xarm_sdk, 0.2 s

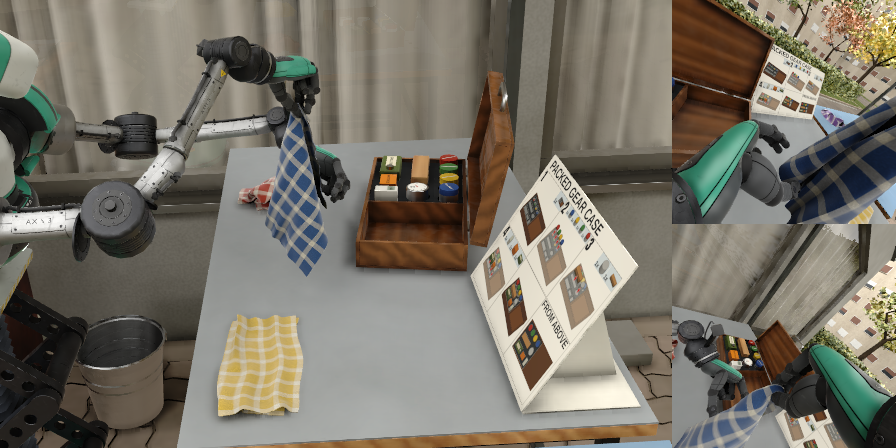R 625 114 1196, 29 25 -92, 70 61 38, 0, tips 16 33 125, 24 47 125, 6 47 126, -10 43 56, -22 42 51. L 647 160 998, -17 -90 -41, -99 15 8, 49, tips 15 -15 124, 24 -79 126, 7 -79 125, -10 -40 66, -21 -39 59. Base. Camera 621 -1340 1702, 4 89 -46, 100 -6 -3
right.set_servo_cartesian([625.3, 114.5, 1196.1, 157.4, 0.0, 131.1])
right.set_gripper_position(0)
right.move_thumb(15.5, 33.2, 124.9)
right.move_index(24.4, 47.0, 124.7)
right.move_middle(6.0, 46.6, 125.7)
right.move_ring(-9.9, 43.2, 55.8)
right.move_little(-21.8, 41.9, 51.2)
left.set_servo_cartesian([647.2, 160.4, 998.0, 169.2, -65.2, -88.8])
left.set_gripper_position(436)
left.move_thumb(14.6, -14.9, 124.4)
left.move_index(24.0, -79.1, 125.5)
left.move_middle(6.7, -79.2, 125.4)
left.move_ring(-9.8, -40.2, 66.0)
left.move_little(-21.1, -39.2, 59.3)
base.move(0.0, 0.0, 0.0)

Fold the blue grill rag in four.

right.set_servo_cartesian([625.2, 114.5, 1196.2, 157.3, -0.1, 131.0])
right.move_thumb(16.6, 49.1, 119.6)
right.move_index(21.5, 40.6, 122.4)
right.move_middle(5.2, 39.4, 121.7)
right.move_ring(-10.0, 43.4, 55.6)
right.move_little(-21.3, 41.4, 51.5)
left.set_servo_cartesian([647.0, 156.0, 997.4, 169.2, -65.2, -88.8])
left.move_thumb(14.8, -15.6, 124.4)
left.move_index(24.0, -79.3, 125.5)
left.move_middle(6.6, -79.3, 125.4)
left.move_ring(-9.8, -40.3, 65.6)
left.move_little(-21.7, -39.0, 59.3)
base.move(0.1, 0.0, 0.0)
